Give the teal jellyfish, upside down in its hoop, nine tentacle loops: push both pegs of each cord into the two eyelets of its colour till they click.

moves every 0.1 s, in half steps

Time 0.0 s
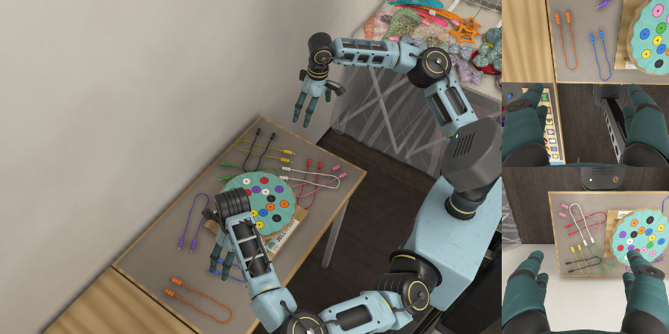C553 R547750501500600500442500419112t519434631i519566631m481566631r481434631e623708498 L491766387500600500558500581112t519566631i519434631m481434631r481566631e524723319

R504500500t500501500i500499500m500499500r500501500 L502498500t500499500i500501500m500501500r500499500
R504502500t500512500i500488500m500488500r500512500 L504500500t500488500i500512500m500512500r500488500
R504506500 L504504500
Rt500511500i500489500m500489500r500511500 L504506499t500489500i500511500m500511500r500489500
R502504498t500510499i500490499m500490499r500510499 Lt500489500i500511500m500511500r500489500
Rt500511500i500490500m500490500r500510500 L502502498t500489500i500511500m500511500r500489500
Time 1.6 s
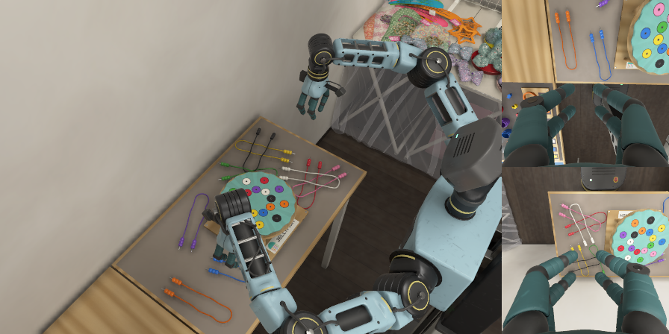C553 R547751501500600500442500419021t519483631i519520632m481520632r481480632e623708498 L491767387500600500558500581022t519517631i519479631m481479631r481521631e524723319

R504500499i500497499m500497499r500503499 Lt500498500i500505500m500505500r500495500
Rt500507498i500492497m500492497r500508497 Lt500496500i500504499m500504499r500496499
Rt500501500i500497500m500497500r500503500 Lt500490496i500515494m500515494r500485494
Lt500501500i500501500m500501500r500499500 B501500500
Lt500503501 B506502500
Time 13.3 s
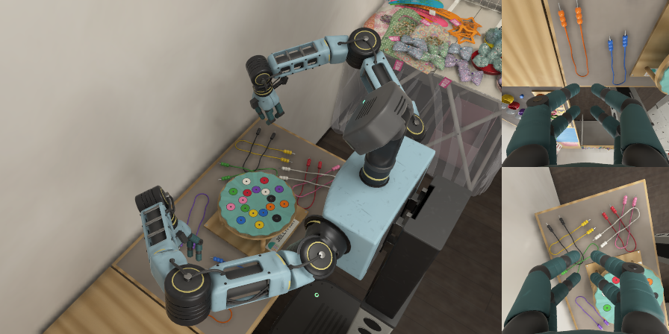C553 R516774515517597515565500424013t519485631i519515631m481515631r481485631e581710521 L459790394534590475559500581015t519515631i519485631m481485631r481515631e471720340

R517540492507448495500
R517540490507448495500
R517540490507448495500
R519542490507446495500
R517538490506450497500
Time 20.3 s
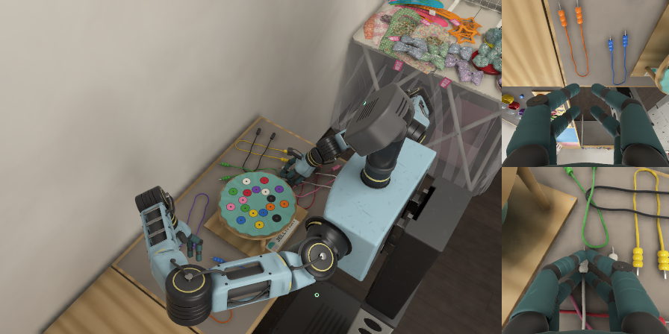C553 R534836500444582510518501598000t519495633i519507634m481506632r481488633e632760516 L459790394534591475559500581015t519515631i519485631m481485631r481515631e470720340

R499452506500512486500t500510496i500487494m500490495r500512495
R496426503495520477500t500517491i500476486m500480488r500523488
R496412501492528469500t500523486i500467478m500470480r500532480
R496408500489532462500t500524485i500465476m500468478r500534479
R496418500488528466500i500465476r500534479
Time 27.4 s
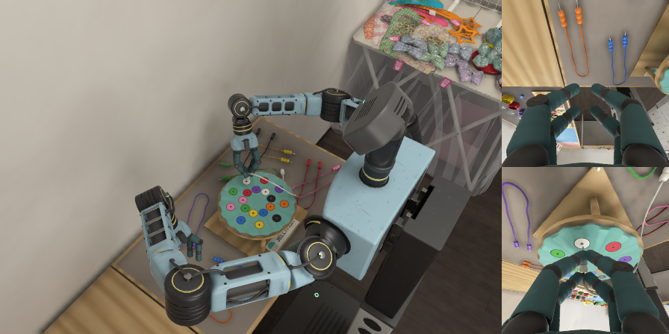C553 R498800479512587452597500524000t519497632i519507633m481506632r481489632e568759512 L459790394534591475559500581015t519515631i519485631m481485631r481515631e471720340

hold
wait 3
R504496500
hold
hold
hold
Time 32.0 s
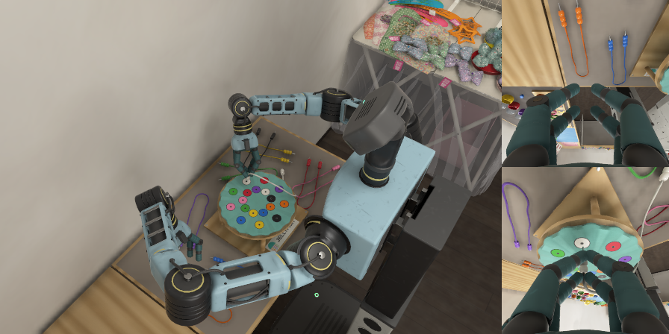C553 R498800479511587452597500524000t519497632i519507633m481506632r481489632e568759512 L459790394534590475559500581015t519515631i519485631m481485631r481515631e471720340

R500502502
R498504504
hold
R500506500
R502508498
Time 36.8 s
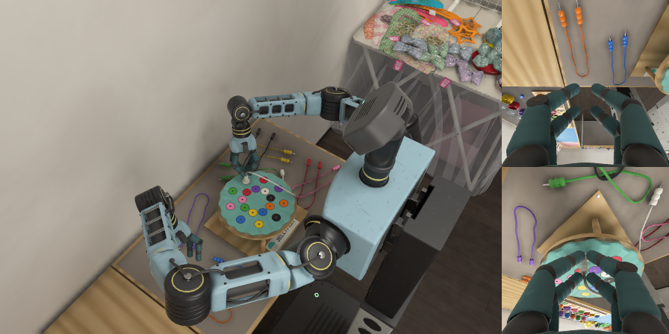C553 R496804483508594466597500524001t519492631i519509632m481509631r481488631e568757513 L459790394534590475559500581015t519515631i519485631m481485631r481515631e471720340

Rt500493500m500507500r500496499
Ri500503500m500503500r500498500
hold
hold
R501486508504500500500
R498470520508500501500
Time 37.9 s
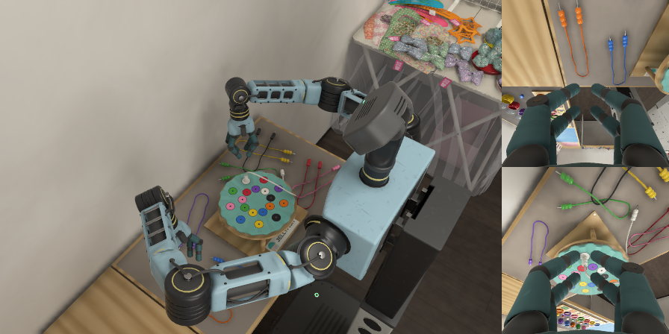C553 R494790492506597476597500524013t519485631i519515631m481515631r481485631e566749514 L459790394534590475559500581015t519515631i519485631m481485631r481515631e471720340

R489420555520500504500e489438507
R493442537514500504500e491450505
R497466522e496466503
hold
hold
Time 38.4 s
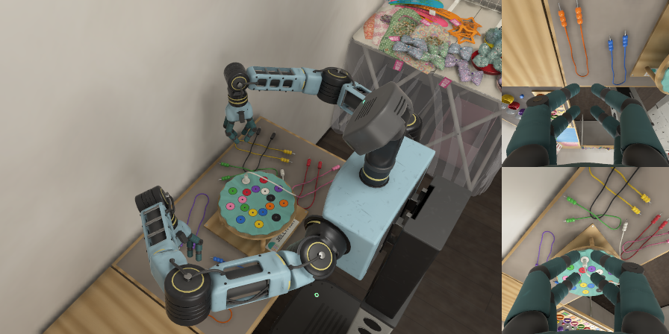C553 R492780499504599485597500524013t519485631i519515631m481515631r481485631e565741516 L459790394534590475559500581015t519515631i519485631m481485631r481515631e471720340

hold
hold
R520516502506502501500
R538536505512504503500
R563560510520508504500
R581578512526512505500
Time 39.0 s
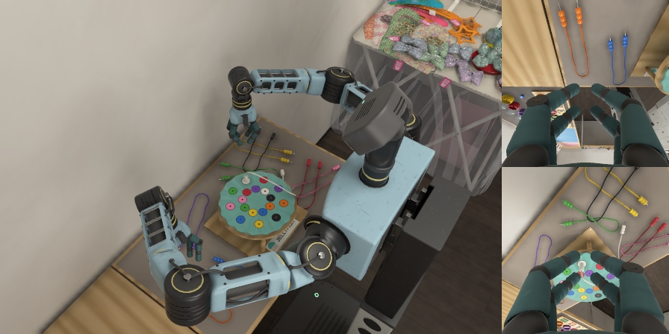C553 R496784500503599490598500522013t519485631i519515631m481515631r481485631e569743518 L459790394535590475559500581015t519515631i519485631m481485631r481515631e471720340

R593590513532514506500
R597598512533516506500
R599600510536516504500
R599600510536516504500
R599602510536516504500
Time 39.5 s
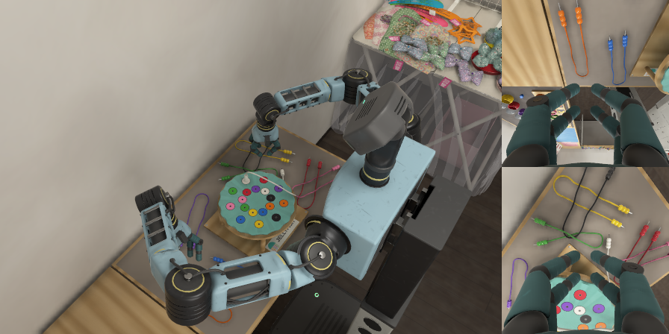C553 R514802503499599513599500512013t519485631i519515631m481515631r481485631e586749524 L459789394534590475559500581015t519515631i519485631m481485631r481515631e471720340

R596602510534514502500
R582602506532514502500
R566598504530512502500
R544586501522510501500
R526570501514506500500
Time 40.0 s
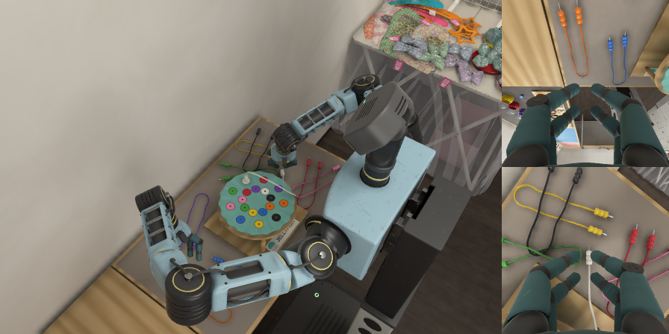C553 R529822505499594533600500502013t519485631i519515631m481515631r481485631e594756524 L459789394534590475559500581015t519515631i519485631m481485631r481515631e471720340

R512546499
hold
hold
hold
hold
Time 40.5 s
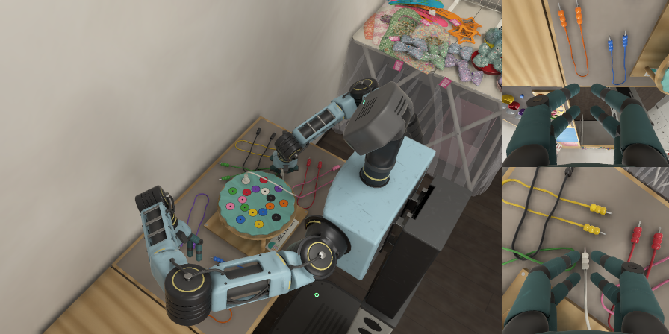C553 R530828505500593536600500501013t519485631i519515631m481515631r481485631e594758523 L459789394534590475559500581015t519515631i519485631m481485631r481515631e471720340

R502516498500500502500
R500532498498500502500
R502540498
R502536498
R502526498
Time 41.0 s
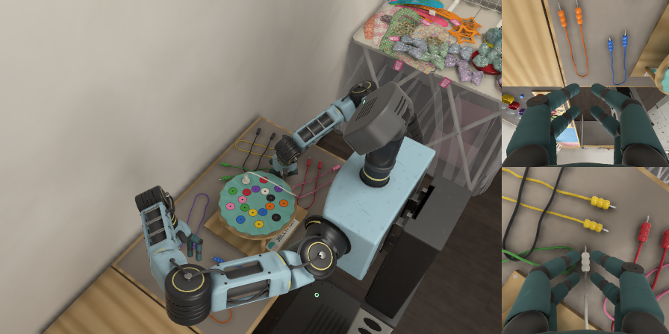C553 R530833505500594535600500501013t519485631i519515631m481515631r481485631e594760522 L459790394534590475559500581015t519515631i519485631m481485631r481515631e471720340

R502516498
hold
hold
hold
R502500500t500505500i500495500m500496500r500505500
hold
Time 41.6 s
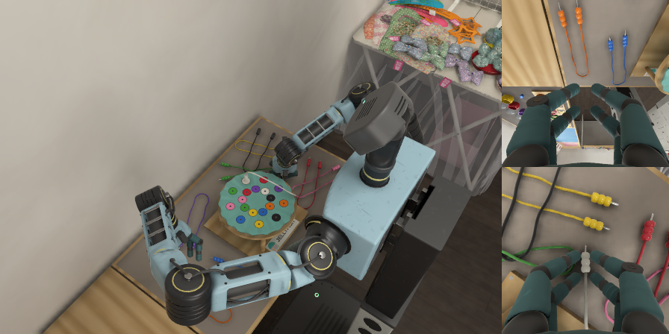C553 R530835505499594535600500501009t519487631i519513631m481514631r481486631e594761521 L459790394534590475559500581015t519515631i519485631m481485631r481515631e471720340

Rt500505500i500495500r500505500
Rt500505500i500495500m500496500r500505500
Rt500505500i500495500m500496500r500505500
Rt500505500i500495500m500496500r500505500
Rt500505500i500495500m500496500r500505500
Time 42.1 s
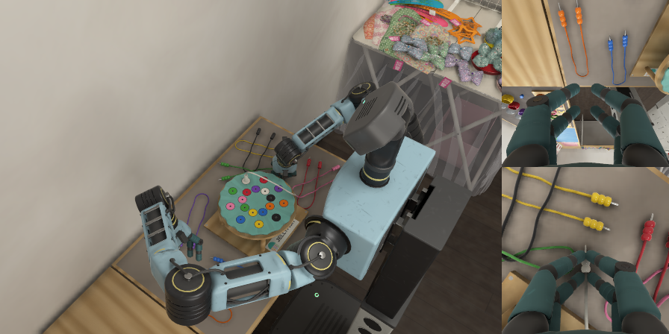C553 R530835505499594535600500501000t519494632i519508632m481510631r481492632e594761521 L459790394534590475559500581015t519515631i519485631m481485631r481515631e471720340

Rt500506500i500494500m500495500r500506500
Ri500493499m500494499r500507499
Rm500493499r500508499
R502496500t500505498m500495498r500506498
R502478500496504501500t500511495i500485493m500486494r500514493
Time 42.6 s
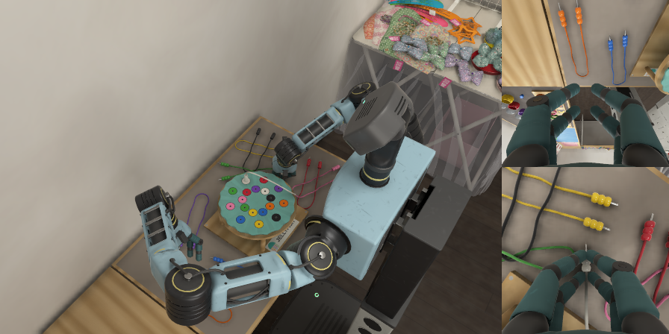C553 R530835505499594535600500501000t519495633i519508633m481510633r481493633e594761521 L459790394534590475559500581015t519515631i519485631m481485631r481515631e471720340

R504454500492508501500t500518491i500474486m500476487r500524486
R504432502482518502500t500524485i500465476m500466478r500533477
R505418505474528501500t500524485i500464475m500466478r500533477
R507410505468534502500
R507412505467536504500m500467478
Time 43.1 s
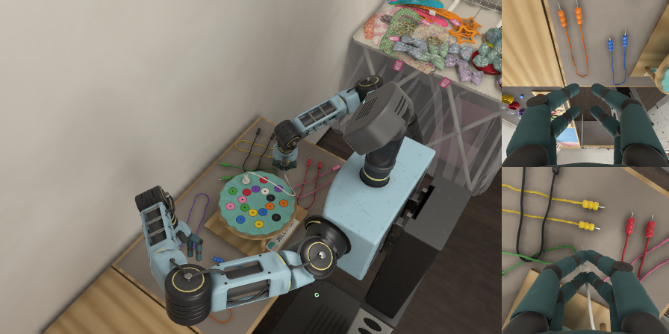C553 R531821505502598521599501486000t519498632i519507633m481508632r481496632e598756524 L459790394534590475559500581015t519515631i519485631m481485631r481515631e471720340

R506434503475526503500
R504460502486516502500
hold
hold
R502498498
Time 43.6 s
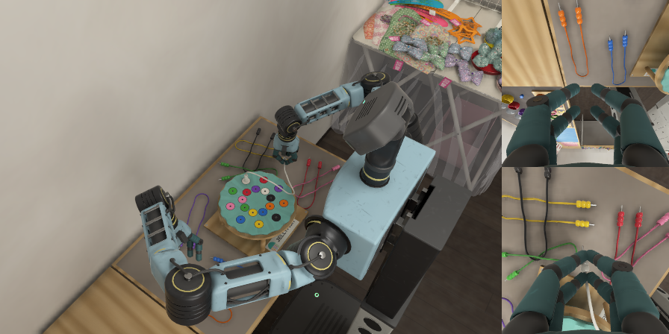C553 R531815505503599513597500477000t519498632i519507633m481508632r481496632e601753525 L459790394534590475559500581015t519515631i519485631m481485631r481515631e471720340

hold
hold
hold
R502500498
R502502498
hold
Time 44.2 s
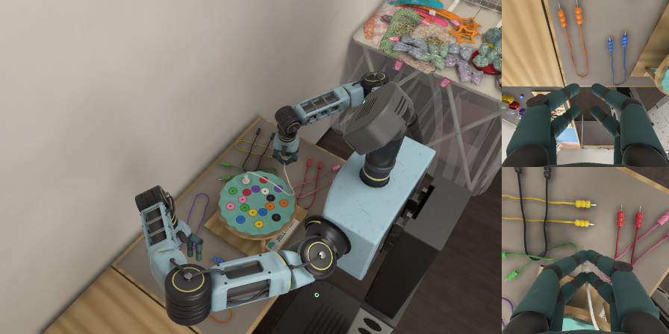C553 R531815505503599513597500477000t519498632i519507633m481508632r481496632e601753525 L459789394534590475559500581015t519515631i519485631m481485631r481515631e471720340

hold
hold
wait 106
R502496500 L504500500502500502500
R502480498496508501500 L511514509507496509500
R502464496492516503500 L520528521512492520500e504518482
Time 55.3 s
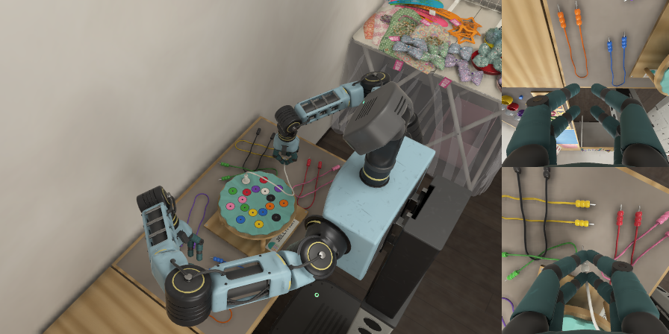C553 R531814505503599512597500475000t519498632i519507633m481508632r481496632e601753525 L460791395533592477558500581015t519515631i519485631m481485631r481515631e471720339

R503454492487530504500 L527542529519488528500e507524475
R501452488485540506500 L530548536524486535500e510526471
R498456484483546506500 L534552538525486539500
R497462477481548508500 L534552538527486542500
R492466471481550510500 L536552539527486544500
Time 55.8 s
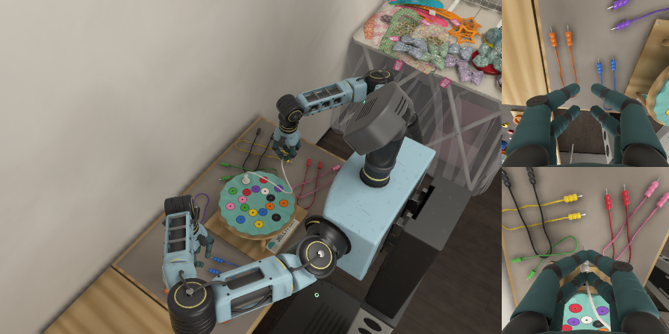C553 R530806502500600501587500450000t519498632i519507633m481508632r481496632e603751526 L465801402511599492551501586015t519515631i519485631m481485631r481515631e472724334

R490472467482550512500e506496501 L538552539525484543500
R489478462482550512500e506496501 L540552539525484543500e498526498
R487482460484550514500 L540554539525486543500
R485486456484550514500 L540554539523486545500
R486488454486550516500e504502499 L540554539523486545500e479536542
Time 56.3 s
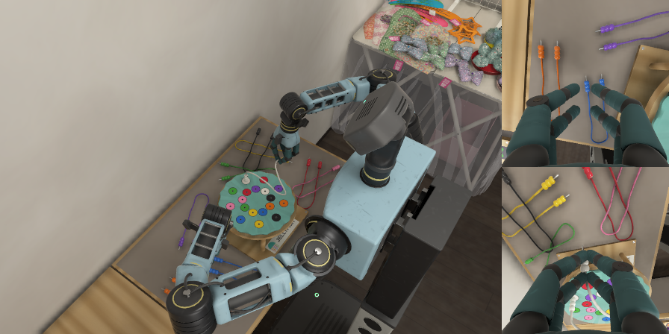C553 R527802494490599492565501424000t519498632i519507633m481508632r481496632e604750526 L471811410481598507542502591015t519515631i519485631m481485631r481515631e472729335

R484490452486550516500e506508499 L540556537523486545500e477548556
R484490452488550519500 L538560535521486545500
R482490451488550519500 L535564530520486547500
R482490451490550519500 L531566526519486545500
R482492451492550519500 L526564519516488536500
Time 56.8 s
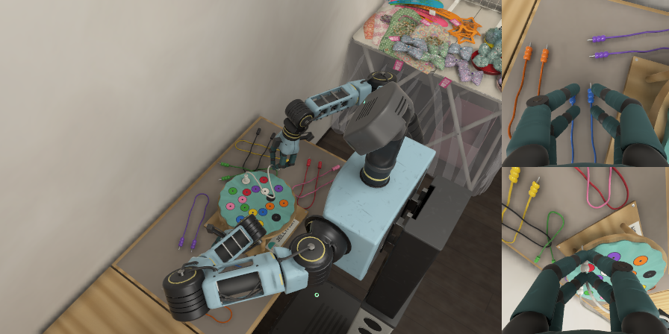C553 R523800485475596491536500407000t519498632i519507633m481508632r481496632e605752525 L476823416452587515532501595015t519515631i519485631m481485631r481515631e467739348

R480492449491550521500 L519560512513492526500
R480492447493550521500 L511542505
R478490447495550522500
R478490447497550522500
R476492447499550522500
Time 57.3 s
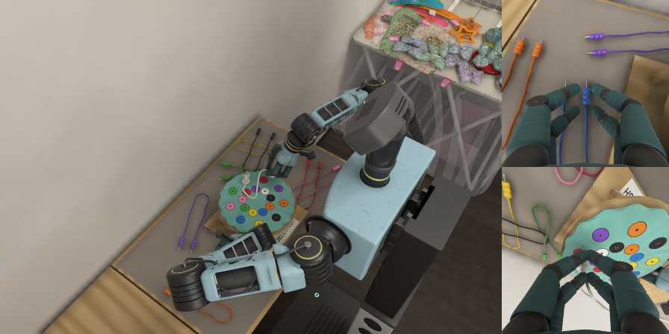C553 R519798476460592499504500400000t519498632i519507633m481508632r481496632e601757524 L478830417445582517530500596015t519515631i519485631m481485631r481515631e467747356

R476494447499550522500
R476498447501550522500
R478504453502542518500
R481512459500532514500
R487512472
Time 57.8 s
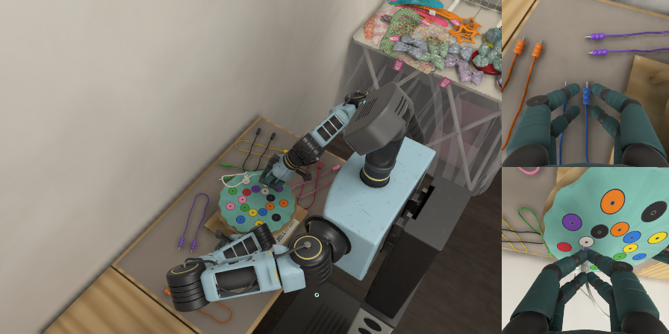C553 R514799467451586512476500403000t519498632i519507633m481508632r481496632e590766518 L478830417445582517530500595015t519515631i519485631m481485631r481515631e467747356

L502500500
R499502494502504502500
R502500498 L502500500
hold
R502498500500500500500
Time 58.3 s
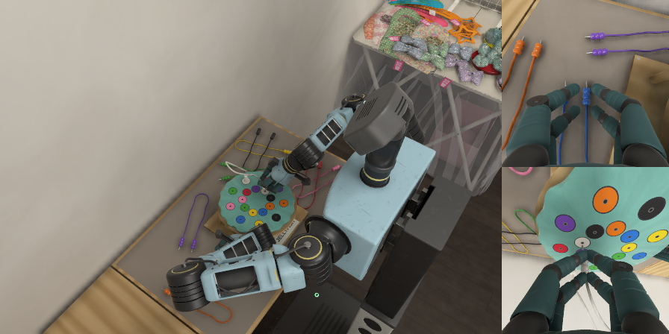C553 R513800466450586514473500404000t519498632i519507633m481508632r481496632e588768516 L478830417445582517530500595015t519515631i519485631m481485631r481515631e467747356

hold
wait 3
R502500498
L500500498
hold
hold
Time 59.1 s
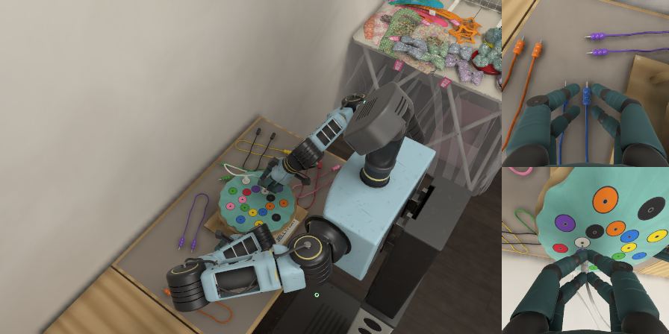C553 R513800466450586514473500404000t519498632i519507633m481508632r481496632e588768516 L478830417445582517530500595015t519515631i519485631m481485631r481515631e467747356

hold
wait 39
R500504500
R498510502
R496514501
R496514501
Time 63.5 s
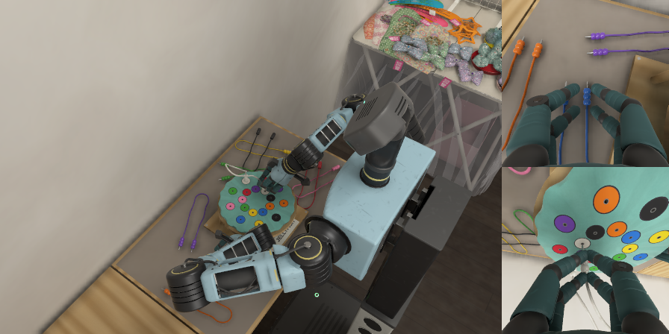C553 R513801466451586514473500404000t519498632i519507633m481508632r481496632e588768516 L478830417445582517530500595015t519515631i519485631m481485631r481515631e467747356

R500512500
R504510500
hold
hold
hold
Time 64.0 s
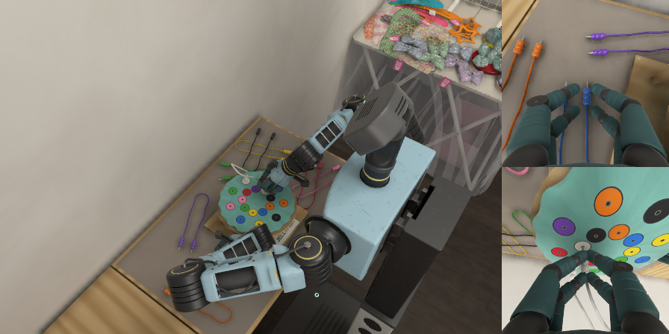C553 R513803466450586514473500404000t519498632i519507633m481508632r481496632e589768516 L478830417445582517530500595015t519515631i519485631m481485631r481515631e467747356

hold
hold
hold
hold
hold
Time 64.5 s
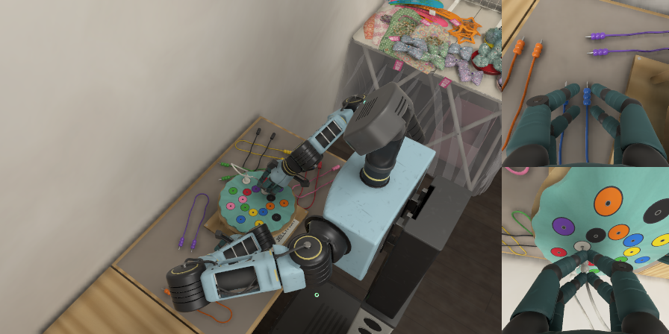C553 R513803466450586514473500404000t519498632i519507633m481508632r481496632e589768516 L478830417445582517530500595015t519515631i519485631m481485631r481515631e467747356

hold
hold
hold
hold
hold
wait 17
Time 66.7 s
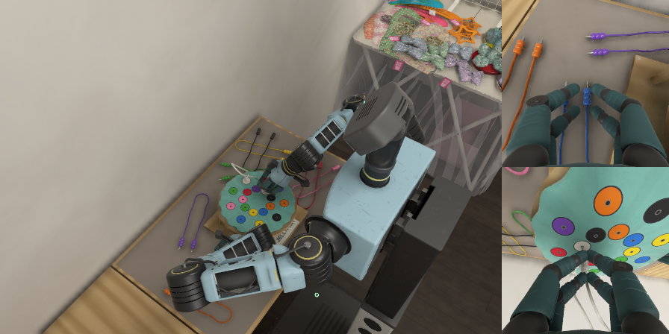C553 R513803466450586514473500404000t519498632i519507633m481508632r481496632e589768516 L478830417445582517530500595015t519515631i519485631m481485631r481515631e467747356

hold
hold
hold
hold
hold
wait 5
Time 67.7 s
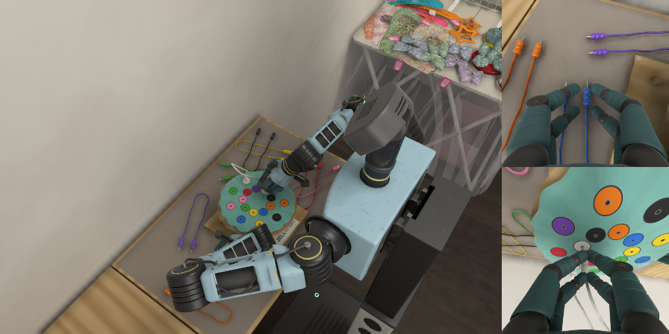C553 R513803466450586514473500404000t519498632i519507633m481508632r481496632e589768516 L478830417445582517530500595015t519515631i519485631m481485631r481515631e467747356

hold
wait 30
R512498501499500494500 L500512504499500496500
R520498502496500487500 L499526506497502492500
R528498503494500481500e499486508 L499532506497502492500
R530500504495500477500 L501532504
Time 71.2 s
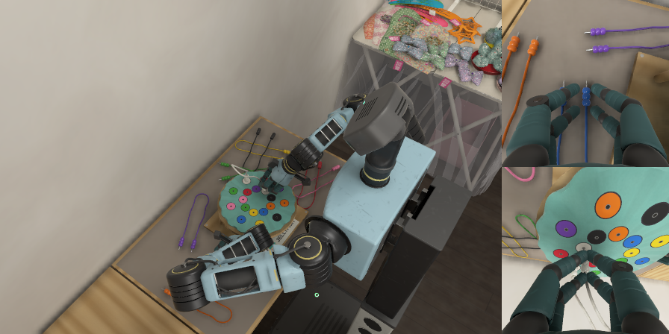C553 R514802467454588512473500404000t519498632i519507633m481508632r481496632e589768517 L477833418448584517530500595015t519515631i519485631m481485631r481515631e467748356

R526506501495500475500 L502526502
R518516500495500477500 L502520500
R512524497494500483500
R513532496 L502508498
R511534495
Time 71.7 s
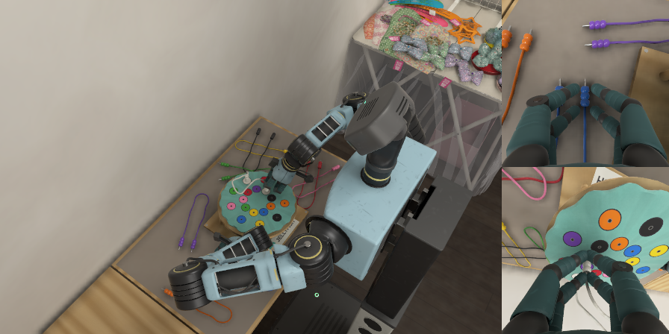C553 R518803467464593510473500404000t519498632i519507633m481508632r481496632e588766517 L477836418448584517531500595015t519515631i519485631m481484631r481515631e467749357

Lm500501500
R504516499
R504502499 Lr500500501
R502500498
R504500499499500494500 Lm500501501
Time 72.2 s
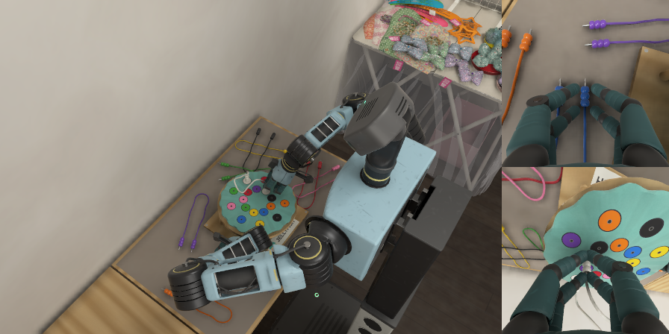C553 R518804467465593510473500404000t519498632i519507633m481508632r481496632e588767517 L477836418448584517531500595015t519515631i519485631m481484631r481515631e467749357

Lr500500501
hold
hold
R502502500
hold
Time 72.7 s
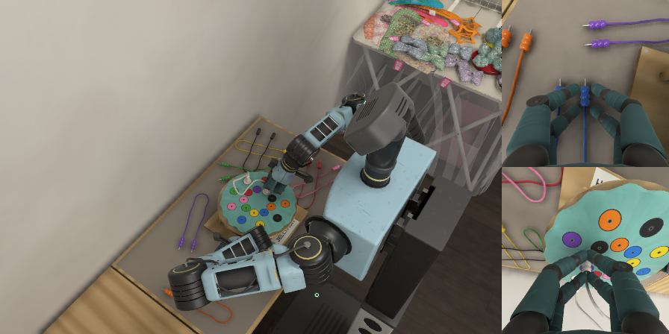C553 R518804467466594509473500404000t519498632i519507633m481508632r481496632e587767517 L477836418448584517531500595015t519515631i519485631m481485631r481515631e467749357

hold
hold
hold
hold
Lm500502500
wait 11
R502500500t500521487i500466477m500469480r500530480
R502498500t500510492i500479486m500480488r500517488 Lr500501500
R502492500t500495497i500498495m500498496r500499497
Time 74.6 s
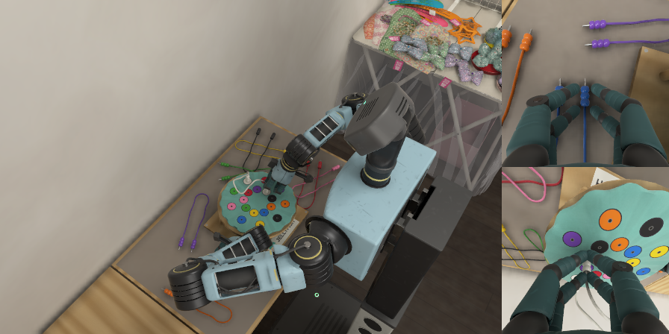C553 R518804467466594509473500404000t519497632i519507633m481508632r481496631e587767517 L477836418448584517531500595015t519515631i519485631m481485631r481515631e467749357

R502490500t500488499i500508498m500506499r500489499
Rm500507499r500488500
R502490500m500506500r500489500 Lm500502500
Rr500495501
Rm500501500r500499500
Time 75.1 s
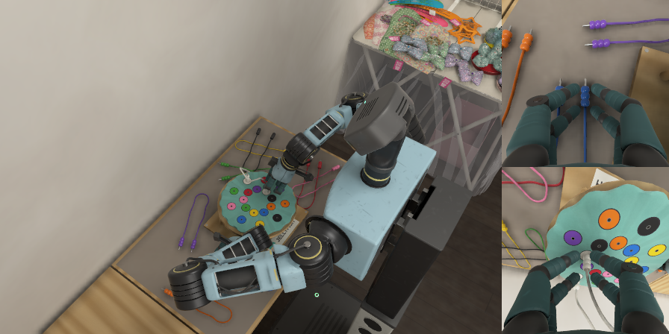C553 R518802467467594509473500404012t519485631i519514631m481516631r481483631e587766517 L477836418448584516531500595015t519515631i519485631m481485631r481515631e467749357

Lr500500501
Rm500499500
Rr500501500
hold
hold
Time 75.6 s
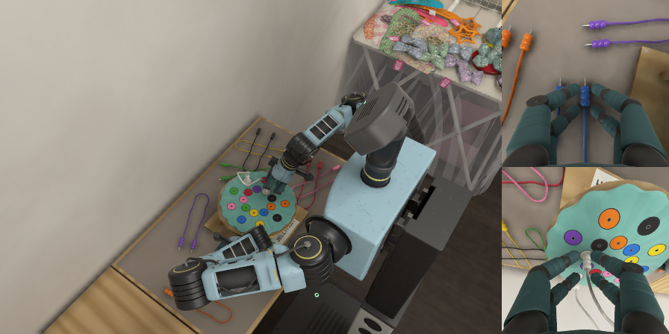C553 R518802467467594509473500404013t519485631i519515631m481515631r481484631e587766517 L477836418448584517531500595015t519515631i519485631m481485631r481515631e467749357

R500500500
Lm500503499
hold
hold
hold
R510486497500500496500
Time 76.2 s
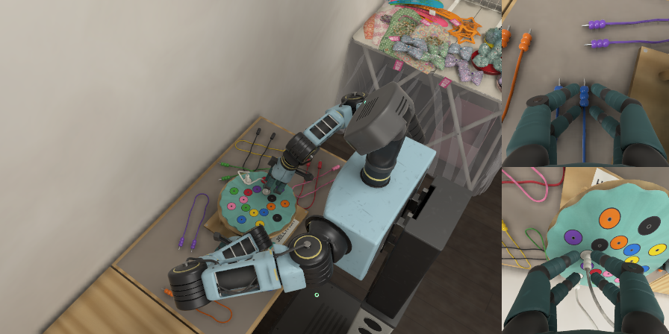C553 R518802467467594509473500404013t519485631i519515631m481515631r481485631e587766517 L477836419449584517531500595015t519515631i519485631m481486631r481514631e467749357

R521472493499500494500 L500508496498500500500m500501500
R533452490497500488500 Lr500502501
R546436486496500485500
R554422485494500481500e477468509
R561414481495500479500e470446516 Lm500500501r500502501
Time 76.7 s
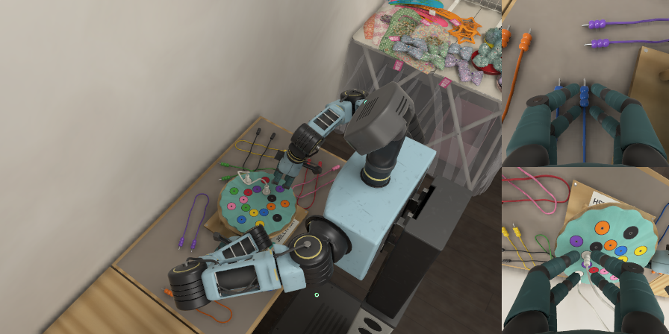C553 R526792465475597507473500404013t519485631i519515631m481515631r481485631e585764518 L477836418449584517531500595015t519515631i519485631m481486631r481514631e467749357

R561412483495500477500e467426522 Lr500503501
R556418485496500479500e471418523 Lm500499501
R540442489496500483500e480436516
R523466493 Lm500498501
R511486495 Lm500497501
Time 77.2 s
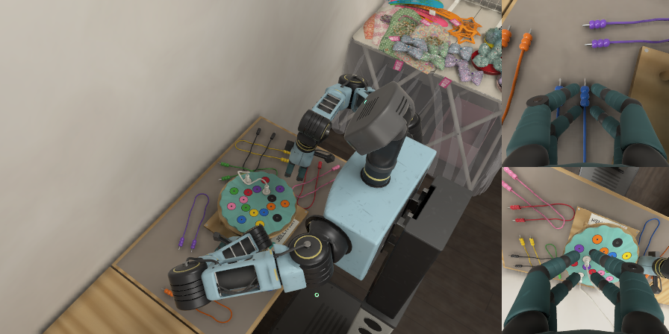C553 R534780463485599504473500404013t519485631i519515631m481515631r481485631e580752521 L477836418449584516530500595015t519515631i519485631m481487631r481515631e467749357

hold
hold
Lm500496501
R501500504 Lr500503502
R501502524500498498500e526478515 L502508496
R502504553500500496500e555460529 L503508494t500494500i500505500m500502501r500498501
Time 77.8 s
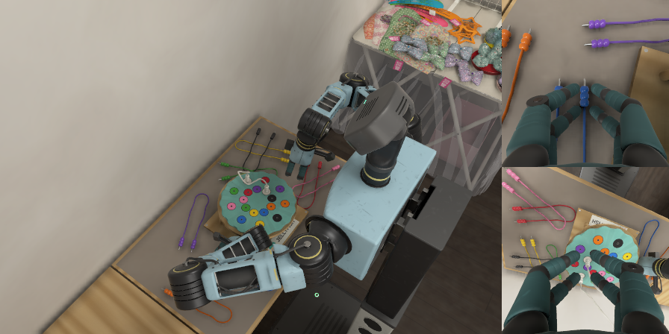C553 R534780464486599504473500404013t519485631i519515631m481515631r481485631e581750522 L477836418449584517531500595014t519515631i519485631m481486631r481514631e467749357

R501504589499500492500e584456535 L503510494m500503501r500496501
R502504617497500490500 Lt500494500i500505500m500504501
R508504634496500487500 Lt500494500i500505500m500505500r500495500
R517506641496500485500 L501510494t500494500i500505500m500506500r500493500
R540508636498500486500 Li500505500m500507499r500493499
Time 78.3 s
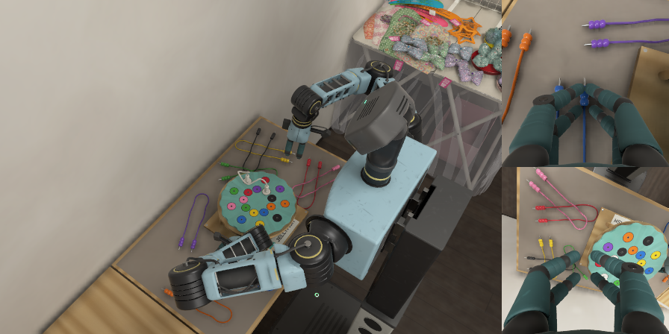C553 R536781487494600501473499404013t519485631i519515631m481515631r481485631e599744527 L478836419449584517531500595000t519506632i519492631m481489632r481513632e467749357

R563508625498500486500 L499506494498498500500i500505500m500507499r500493499
R590508606498500486500 L497488492497496496500t500494499i500506499m500507499r500492499
R608506588498500484500 L495466489495494489500i500507499
R616504573498500484500 L491442491493490477500i500507499m500506500r500493499
R615504565498500486500 L491424493490484467500r500491499
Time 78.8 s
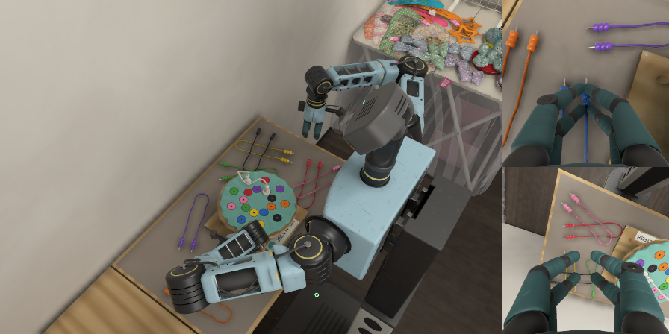C553 R553782507503600499473500404013t519485631i519515631m481515631r481485631e623738525 L477831417455588513527500596000t519504633i519492633m481494633r481510633e467746354

R600504553499500488500 L491418495489482458500t500496499i500506498m500503499r500494498
R581504542499500490500 L492420497491480457500t500490495i500514493m500512494r500486493
R551502526 L494440497494486467500t500483491i500525486m500523487r500475486e501456472
Lt500476486i500534478m500532478r500466478
R512500503 Lt500476485i500535475m500534476r500464476
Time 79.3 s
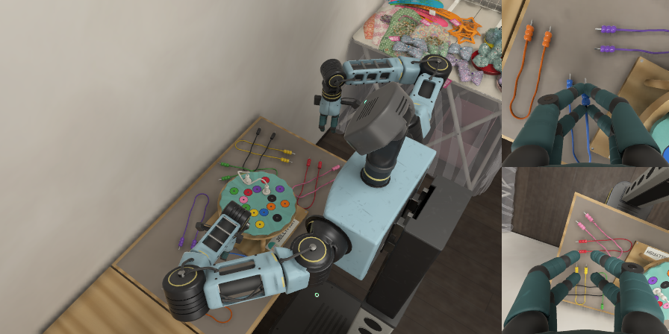C553 R566783513508600498473500404013t519485631i519515631m481515631r481485631e638732519 L476819417473596505518500598000t519503632i519493633m481494632r481510633e467736347

hold
hold
hold
hold
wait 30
L500496498500498498500
